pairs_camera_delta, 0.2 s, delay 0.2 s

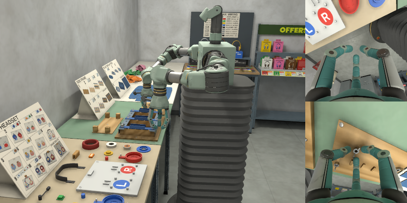R -41 44 2210, -1 96 29, 25 -28 93, 30, tips 0 -23 147, 20 11 147, -20 12 147. L 31 111 1411, -1 96 29, 6 -29 96, 21, tips 0 19 146, 16 -9 147, -16 -9 147. Base. Camera 702, 1 -96 -29

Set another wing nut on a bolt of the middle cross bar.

R: position x=-1 y=+10 z=+4 rotation rx=+0.0 ry=-0.2 rz=+0.1 grip=-17 thumb thumb_x=+0 thumb_y=+9 thumb_z=+0 index index_x=-7 index_y=-4 index_z=+0 middle middle_x=+8 middle_y=-5 middle_z=+0 | L: position x=+0 y=+0 z=+0 thumb thumb_x=+0 thumb_y=+0 thumb_z=+1 index index_x=+0 index_y=+0 index_z=+0 middle middle_x=+0 middle_y=+0 middle_z=+0 | base forward=+0 left=+0 turn_left=+0.0
